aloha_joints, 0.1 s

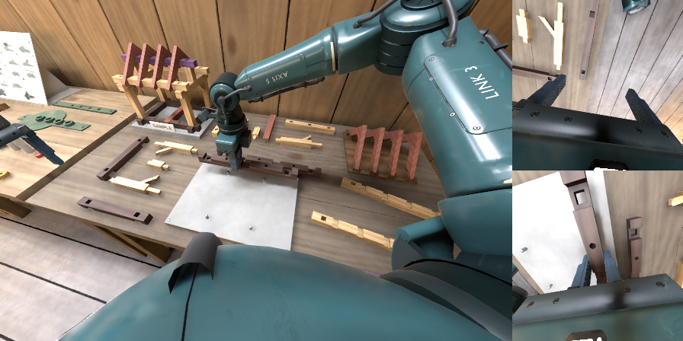R joints 112 17 -120 93 -68 68 5, 466 -58 79, 0 -1 -100, 87 -49 1, 23. L joints 133 67 -125 104 -73 91 -87, 422 361 183, 0 0 -100, -87 50 0, 110. Torso joints 295. Base. Head -15 48. Camera 105 -20 442, 65 -17 -74, -26 -97 0
[2.321, 1.165, -2.176, 1.816, -1.279, 1.597, -1.521, 1.00, 1.962, 0.294, -2.099, 1.617, -1.192, 1.183, 0.093, 0.21, 0.295, 0.000, 0.000, 0.000, -0.263, 0.838]

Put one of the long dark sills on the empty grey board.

[2.321, 1.166, -2.176, 1.816, -1.279, 1.597, -1.521, 1.00, 1.935, 0.285, -2.109, 1.612, -1.214, 1.153, 0.102, 0.00, 0.295, 0.000, 0.000, 0.000, -0.261, 0.837]
